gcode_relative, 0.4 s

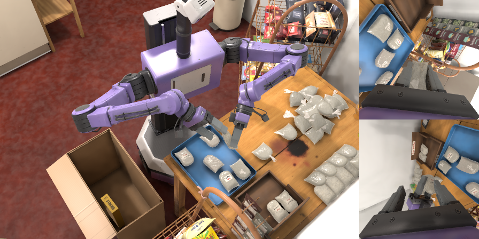R 469 -74 1052, 60 58 -55, -38 -39 -84, 74. L 500 -8 968, 55 -60 -58, 46 -37 81, 36. Base. Camera 988 -496 2178, -47 24 -85, 45 90 1

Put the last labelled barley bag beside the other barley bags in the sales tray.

T1 G91 G1 X-4.4 Y12.6 Z-8.8 A15.1 B4.6 C-3.0 S68.0
T2 G91 G1 X20.7 Y13.8 Z21.8 A-12.2 B2.7 C2.5 S34.1
